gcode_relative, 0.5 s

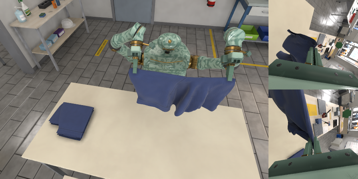R 578 -193 541, 74 1 -68, 68 1 74, 6. L 581 279 541, 72 -1 -69, 69 0 72, 3. Base. Camera 1198 -98 1106, -65 -11 -75, -13 99 -3

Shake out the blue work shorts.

T1 G91 G1 X-5.1 Y-7.5 Z-3.2 A0.0 B1.4 C0.2 S4.2
T2 G91 G1 X-5.8 Y6.1 Z-3.0 A0.3 B1.3 C-0.1 S0.3
